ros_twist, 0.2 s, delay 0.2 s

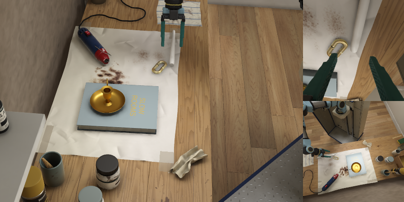R 368 -671 85, 27 32 -91, -76 65 0, 60. Camera 1338 292 1136, -47 -52 -71, -76 65 3

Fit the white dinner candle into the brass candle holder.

twist: {linear: {x: -0.006, y: 0.002, z: -0.054}, angular: {x: 0.09, y: -0.04, z: -0.09}}
gripper: {position: 0.060}
